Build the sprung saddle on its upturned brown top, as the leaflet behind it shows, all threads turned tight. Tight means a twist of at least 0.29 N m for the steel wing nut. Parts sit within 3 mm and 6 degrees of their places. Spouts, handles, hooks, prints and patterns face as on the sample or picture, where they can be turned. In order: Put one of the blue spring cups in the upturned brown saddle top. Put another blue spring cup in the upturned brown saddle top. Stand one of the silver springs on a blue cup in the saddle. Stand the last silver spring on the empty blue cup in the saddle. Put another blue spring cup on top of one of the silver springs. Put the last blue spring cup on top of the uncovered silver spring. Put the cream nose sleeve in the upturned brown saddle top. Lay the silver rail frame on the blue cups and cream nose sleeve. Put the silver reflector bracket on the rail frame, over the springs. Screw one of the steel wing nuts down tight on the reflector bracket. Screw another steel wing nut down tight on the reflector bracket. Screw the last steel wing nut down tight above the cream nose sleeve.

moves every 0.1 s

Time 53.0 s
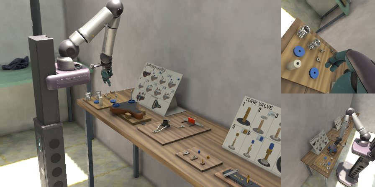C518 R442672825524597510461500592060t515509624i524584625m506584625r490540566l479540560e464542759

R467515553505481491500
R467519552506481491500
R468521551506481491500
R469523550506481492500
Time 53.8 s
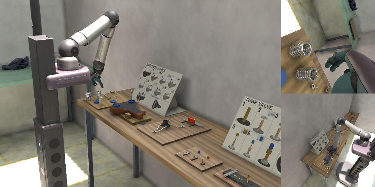C518 R422688859532588535426500567060t515509624i524584625m506584625r490540566l479540560e455561793

R491525513504493498500
R496517504502497499500
hold
R499502499
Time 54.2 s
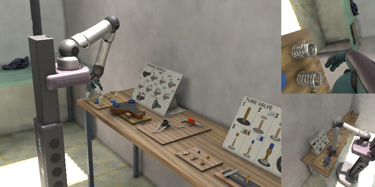C518 R421694862531587538423500564060t515509624i524584625m507584625r490540566l479540560e455568797

hold
hold
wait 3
R500498498
hold
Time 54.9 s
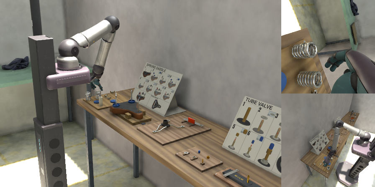C518 R421694861531587538423500564060t515509624i524584625m507584625r490540566l479540560e455569797

hold
hold
R500505499t500505500i500495500m500495500
R500510500
R500517500t500505500i500495500m500495500e505519503
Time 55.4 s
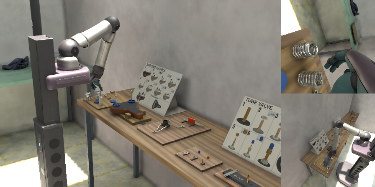C518 R421695861531587538423500564053t515512624i524581625m506580625r490540566l479540560e455570797

R500518500t500504500i500495500m500495500
R499517499t500504500i500495500
R499512499t500504500i500495500m500496500
Rt500504500i500495500m500496500
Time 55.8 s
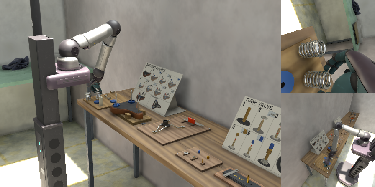C518 R421701862531587538423500564043t515517624i524575625m506575625r490540566l479540560e456576799

Rt500504500i500495500m500496500
R500500498t500504500i500496500m500496500
Rt500504500i500495500m500496500
Rt500499500i499500500m500499500
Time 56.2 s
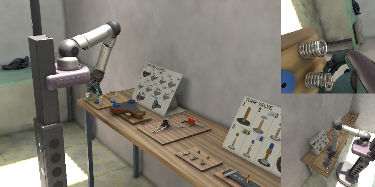C518 R421702862531587538423500564036t515520625i524570625m506571625r490540566l479540560e457577799

Rt500505499i499498500m500499500
Rt501512498i499496499m500497499r500500497l500500498
Rt501516497i499494499m500494498
R501494498500501500500t501514497r500500497l501500497
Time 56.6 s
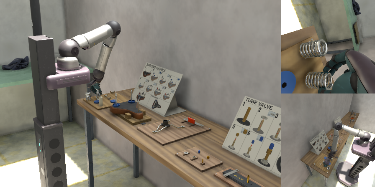C518 R421702862531587538423500564034t515522624i523570625m506571625r490540564l478540558e457577799

R503484496500502500500t501515497i499492498m500492498r500500497
R510472491499506500500t501514497r500500497l501501498
R520462484499510500500r500500497l500500498
R529458476498515501500m499493498r500500497l500500498
